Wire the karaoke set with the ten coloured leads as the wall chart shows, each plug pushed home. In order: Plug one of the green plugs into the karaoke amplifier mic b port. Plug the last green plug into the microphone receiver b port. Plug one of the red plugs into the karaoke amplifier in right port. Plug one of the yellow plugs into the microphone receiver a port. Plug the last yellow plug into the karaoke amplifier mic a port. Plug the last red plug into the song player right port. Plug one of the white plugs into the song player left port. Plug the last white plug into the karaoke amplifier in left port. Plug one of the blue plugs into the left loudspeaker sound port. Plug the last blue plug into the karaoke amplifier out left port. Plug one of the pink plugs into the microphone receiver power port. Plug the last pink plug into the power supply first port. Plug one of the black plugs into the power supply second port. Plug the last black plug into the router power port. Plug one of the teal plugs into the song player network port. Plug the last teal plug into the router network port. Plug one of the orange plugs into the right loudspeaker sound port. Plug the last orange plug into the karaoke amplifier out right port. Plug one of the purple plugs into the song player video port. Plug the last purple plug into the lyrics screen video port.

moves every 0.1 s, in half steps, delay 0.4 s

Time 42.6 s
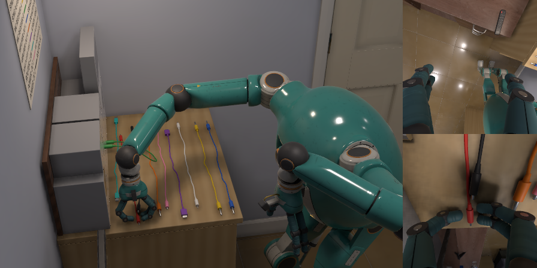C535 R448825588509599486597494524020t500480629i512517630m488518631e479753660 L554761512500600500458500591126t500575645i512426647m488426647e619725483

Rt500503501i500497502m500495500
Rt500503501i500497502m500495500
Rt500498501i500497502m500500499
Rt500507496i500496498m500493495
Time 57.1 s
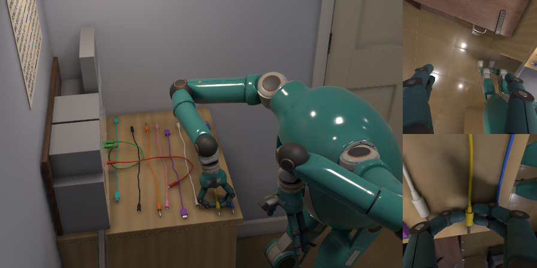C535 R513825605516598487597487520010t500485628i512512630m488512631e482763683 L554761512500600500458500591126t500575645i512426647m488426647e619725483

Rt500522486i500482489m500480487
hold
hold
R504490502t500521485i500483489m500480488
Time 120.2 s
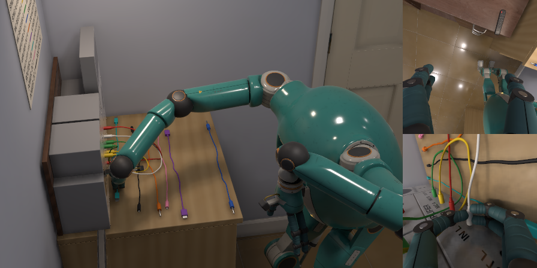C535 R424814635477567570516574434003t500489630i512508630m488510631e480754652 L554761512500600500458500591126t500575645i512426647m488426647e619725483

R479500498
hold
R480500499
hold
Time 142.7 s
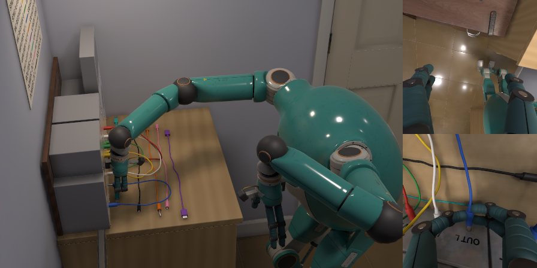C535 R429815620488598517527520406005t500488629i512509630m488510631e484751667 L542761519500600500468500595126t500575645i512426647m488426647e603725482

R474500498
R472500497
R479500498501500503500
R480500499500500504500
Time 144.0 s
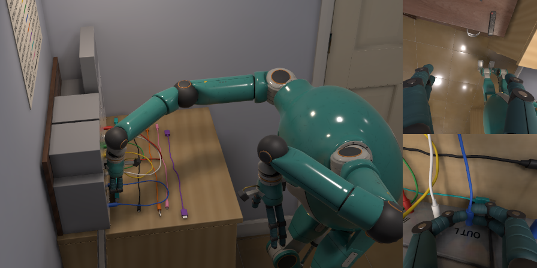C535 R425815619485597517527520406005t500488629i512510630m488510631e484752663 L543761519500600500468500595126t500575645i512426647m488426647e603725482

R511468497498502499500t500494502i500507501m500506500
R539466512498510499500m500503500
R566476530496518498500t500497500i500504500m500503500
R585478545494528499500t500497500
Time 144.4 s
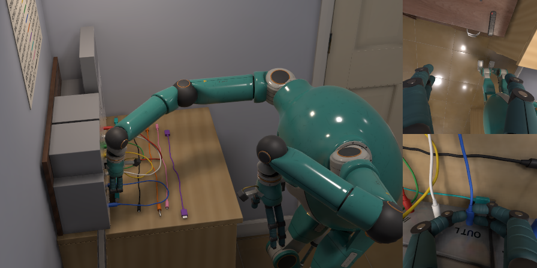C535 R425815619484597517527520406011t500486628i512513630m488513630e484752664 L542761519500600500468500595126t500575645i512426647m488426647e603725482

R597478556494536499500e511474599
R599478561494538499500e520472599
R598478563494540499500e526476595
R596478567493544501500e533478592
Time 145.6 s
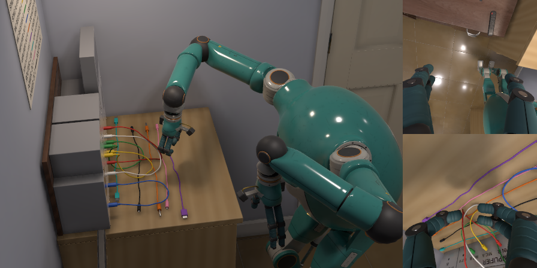C535 R475799654491599513456508411024t500479630i512520630m488520630e498736715 L542761519500600500468500595126t500575645i512426647m488426647e603725482

R445510604497546505500
R431522597499544506500
R427532590499542506500
R428540589501540507500
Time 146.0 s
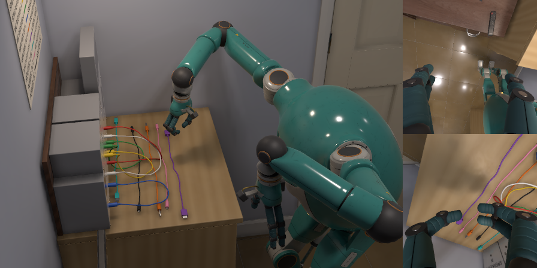C535 R479796678493599512427503432024t500479630i512520630m488520630e518730734 L542761519500600500468500595126t500575645i512426647m488426647e604725482

R437544584501536507500
R456548579501530507500
R475546568502524505500
R491538552501518503500
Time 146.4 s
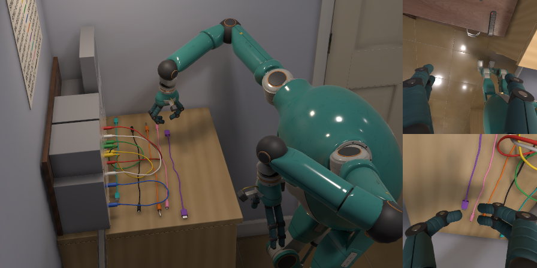C535 R464802698493599512409499460024t500479630i512520630m488520630e524729738 L542761519500600500468500595126t500575645i512426647m488426647e604725482

R499528531501510503500
R501516514501504503500
hold
R500500500
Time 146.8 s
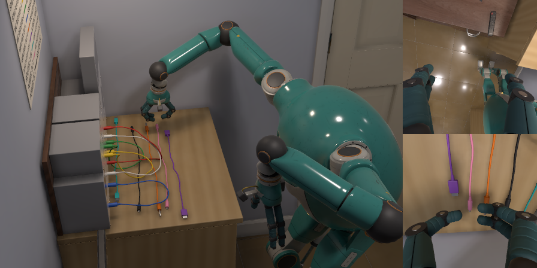C535 R456812714493599514402496480024t500479630i512520630m488520630e523732738 L542761519500600500468500595126t500575645i512426647m488426647e604725482

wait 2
R498512499499494506500
R497524496497490510500
R497536496497488510500
R495542497499490511500t500506499i500496500m500496500
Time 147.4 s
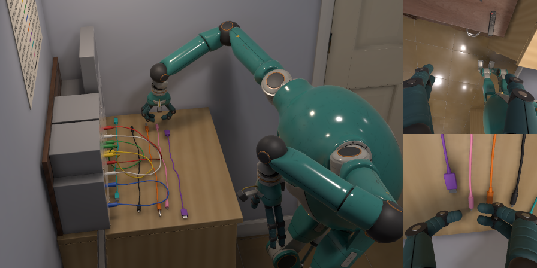C535 R456815717492599515402495483024t500479630i512520630m488520630e524732738 L542761519500600500468500595126t500575645i512426647m488426647e604725482

R496540498499494506500i500495500m500495500
R498528499t500506500
R500516500i500495500m500495500
Ri500496500m500495500
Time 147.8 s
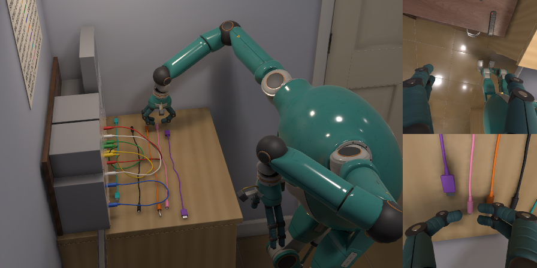C535 R455819717486598513403489478024t500479630i512520630m488520630e525732739 L542761519500600500468500595126t500575645i512426647m488426647e604725482

R500508500t500502501i500496501
R498508499t500502501i500496500m500495500
R498508499t500499501i500501500m500500501
Rt500506496i500494496m500494496
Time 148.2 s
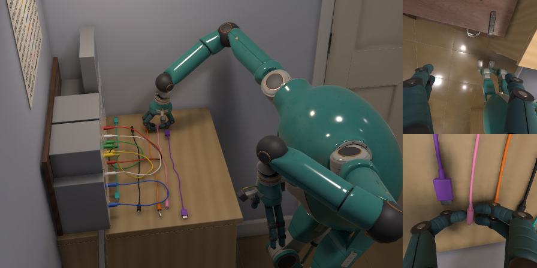C535 R454825716482598512404486475012t500486629i512515630m488514630e524734739 L542761519500600500468500595126t500575645i512426647m488426647e604725482

Rt500514490i500487492m500487491
Rt500520485i500481488m500482487
Ri500483490m500482488
Rt500521485i500482489m500481488
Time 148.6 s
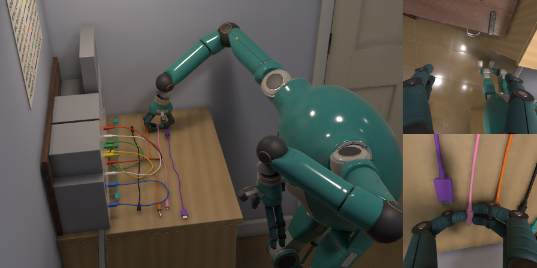C535 R454825716483598512404486475007t500487628i512512630m488511631e524734739 L542761519500600500468500595126t500575645i512426647m488426647e604725482

hold
Ri500482489m500480489
R498502499
R498488499
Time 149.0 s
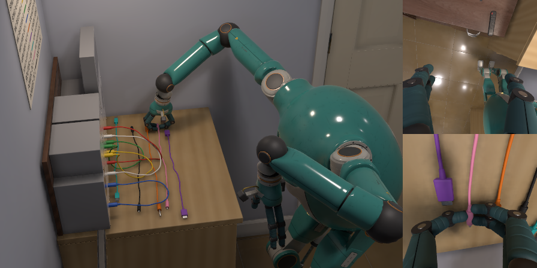C535 R455826716483598512404486475004t500488627i512509629m488510629e524734739 L542761519500600500468500595126t500575645i512426647m488426647e604725482

R502470501t500522484i500481488m500479487
R519448508t500521484m500480488
R540436514501498498500t500519487i500484490m500482490
R559428522502496496500t500517489i500485491m500484491e567464519
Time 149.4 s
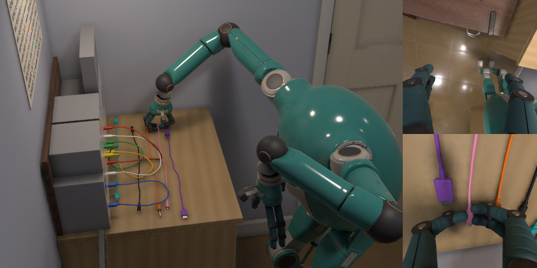C535 R455825716483598512404486475004t500488628i512509630m488510630e524734739 L542761519500600500468500595126t500575645i512426647m488426647e604725482

R569426528501496494500t500517488
R576424531501498494500t500519487i500484490m500483490
R580424533501498494500t500521485i500482488m500481488
R580422533501496494500t500522482i500481486m500479486
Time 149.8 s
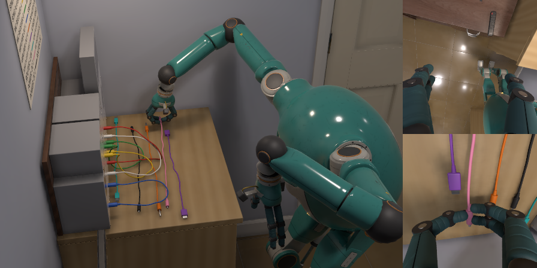C535 R459816718483598512404486475003t500488629i512509631m488509631e530729741 L542761519500600500468500595126t500575645i512426647m488426647e604725482

R578422532502496492500t500523481i500479485m500478485e588482504
R576420531502496492500
R572418531501496494500
R566412530501496494500
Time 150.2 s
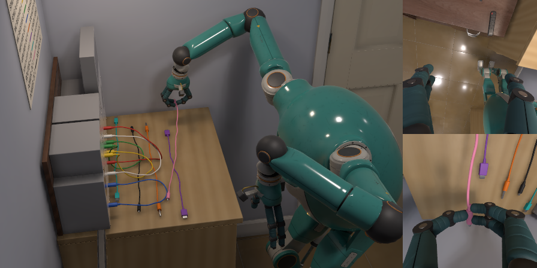C535 R475799725486598513404490472003t500489629i512509631m488509631e549721744 L542761519500600500468500595126t500575645i512426647m488426647e603725482

R555408525502496492500
R530408516e520496497
R508418506502498496500e493498501
R501434503502498496500
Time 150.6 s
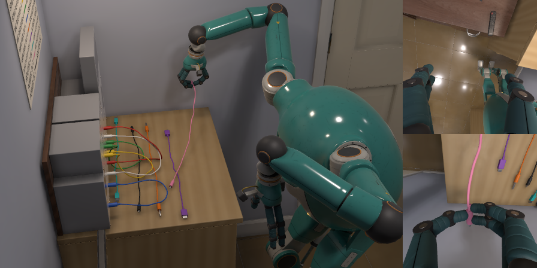C535 R492782732490599513405495469003t500489629i512509631m488509631e569717744 L542761519500600500468500595126t500575645i512426647m488426647e603725482

R505452503
R505474503
R498492499t500522482i500480486m500479486
R476504494t500520485i500483488m500481488
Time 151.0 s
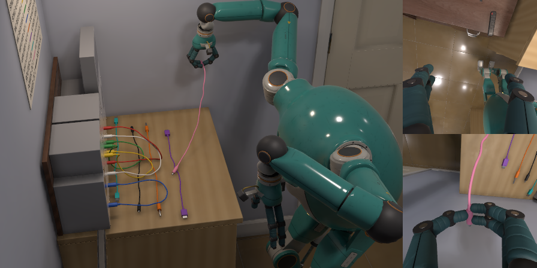C535 R499763735493599514406498466003t500489629i512509631m488509631e575716743 L542761519500600500468500595126t500575645i512426647m488426647e604725482

R447510488t500518487i500485490m500483490
R421514479
R402518466500498500500
R393520455501484498500
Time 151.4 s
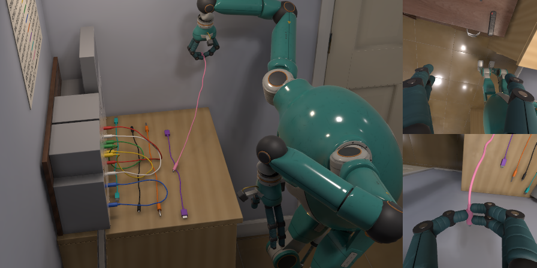C535 R500756736494599515406499466003t500489629i512509631m488509631e574715743 L542761519500600500468500595126t500575645i512426647m488426647e604725482

R392518443502470496500t500519486i500484489m500482489
R401516427502460496500
R408514413502454496500t500521484i500482488m500480488
R421512402502448496500
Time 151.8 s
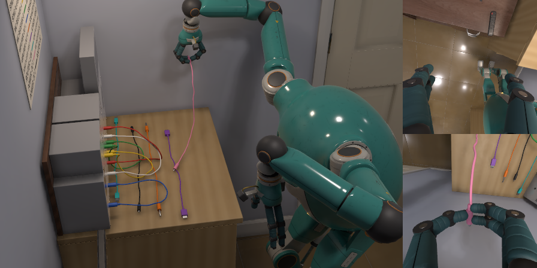C535 R485758731494599515406500465003t500489630i512509631m488509631e558715743 L542761519500600500468500595126t500575645i512426647m488426647e604725482

R432512394502446496500t500518487i500485490m500483490
R443512386504444497500e406532443
R454510381504444497500
R465510378504444497500
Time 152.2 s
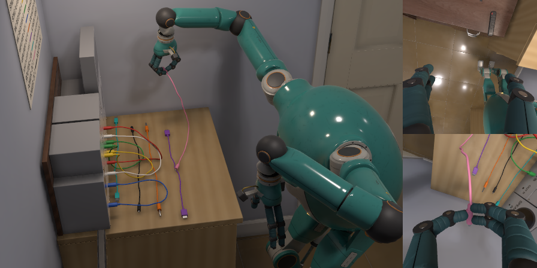C535 R463762716494599514420503441003t500489630i512509631m488509631e531724739 L542761519500600500468500595126t500575645i512426647m488426647e603725482

R472514377505444498500e436510432
R480514376505446498500e448494432 Le502496501
R484516376505448498500e452496432
R487524375503450499500e452506425
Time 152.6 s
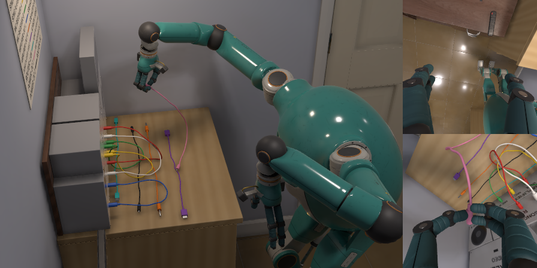C535 R450764692491599513451507413003t500489630i512509631m488509631e510732728 L542761519500600500468500595126t500575645i512426647m488426647e603725482

R488528376503454499500e457510423
R488534381504462500500
R486540382502470501500
R480554388500484500500
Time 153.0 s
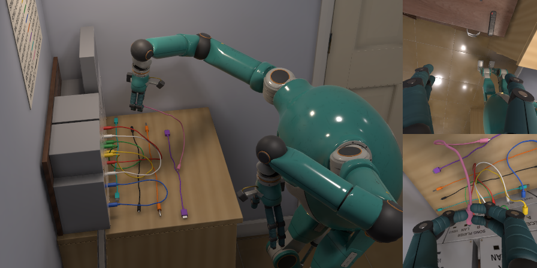C535 R445767665488598513490512401003t500489630i512509631m488509631e497733712 L542761519501600500468500595126t500575645i512426647m488426647e604724482

R472564399
R466568423499500502500t500519486i500484489m500482489
R462566444t500521483i500482487m500480487
R465550468t500523482i500480486m500479486
